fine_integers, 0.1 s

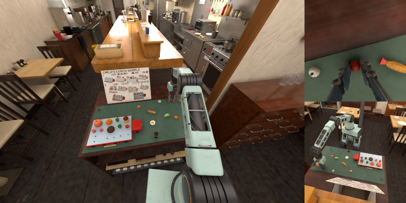R 703 21 38, -1 0 -100, 24 -97 0, 26. Base. Camera 1 142 707, 70 6 -71, 8 -100 0
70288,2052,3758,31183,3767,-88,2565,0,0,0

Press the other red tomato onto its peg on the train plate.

70295,2058,3777,31181,3766,-69,19,-8,19,1
